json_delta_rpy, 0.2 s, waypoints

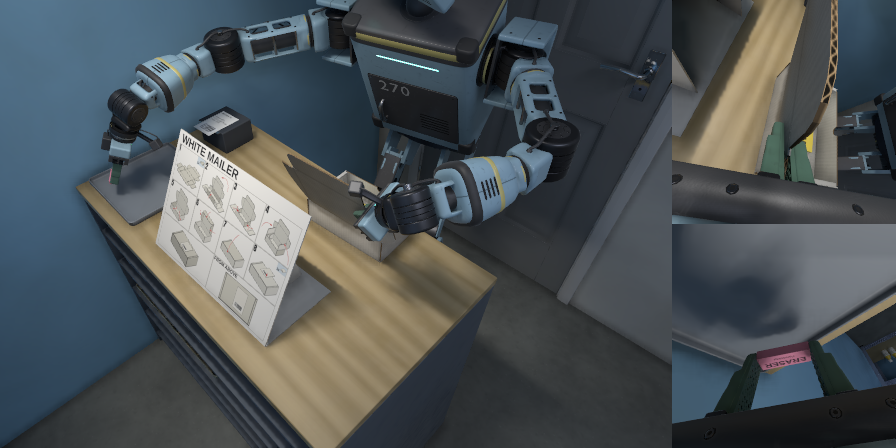R 670 -605 62, 31 -32 -90, 71 71 -1, 54. L 565 101 169, -35 -68 -65, -93 15 35, 3. Base. Camera 1185 434 836, -60 -38 -71, -53 85 -2

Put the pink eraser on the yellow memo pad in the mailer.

{"right": {"position": {"x": -15.8, "y": 25.5, "z": 10.0}, "rotation": {"roll": 0.2, "pitch": 0.1, "yaw": 0.5}, "grip": 0.40}, "left": {"position": {"x": -0.5, "y": 0.2, "z": -0.7}, "rotation": {"roll": 0.0, "pitch": 0.1, "yaw": 0.0}, "grip": 0.00}, "base": {"forward": 0.2, "left": 0.1, "turn_left": 0.0}}
